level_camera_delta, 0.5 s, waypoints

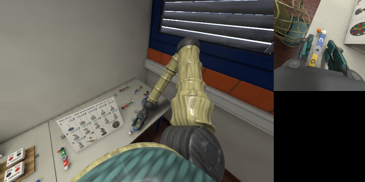R -5 789 381, -46 76 -45, -70 0 72, 46. Base. Head -42 43. Camera 841, 0 68 73, 100 0 0

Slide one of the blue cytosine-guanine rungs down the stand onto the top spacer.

R500521499500500500500 B500500500
